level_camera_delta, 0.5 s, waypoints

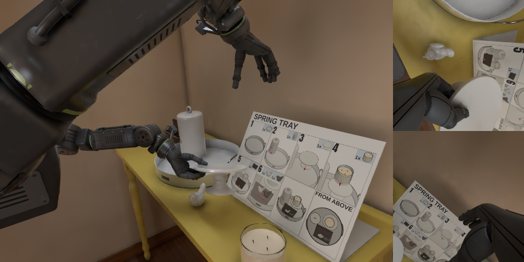R 124 102 632, 0 100 0, 86 0 51, 81, tips 13 -10 103, 18 89 104, 3 90 105, -11 90 102, -24 88 86. L -11 356 709, 91 -1 -42, -2 -100 -4, 5, tips 15 -33 104, 14 -52 105, 2 -49 105, -10 -43 101, -24 -47 92. Base. Camera 517, -3 32 95, 100 10 0

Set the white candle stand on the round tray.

R500500500500500500500 L491454622501475499495t500469482i502520492m502512494r500502499l500499500 B500500500
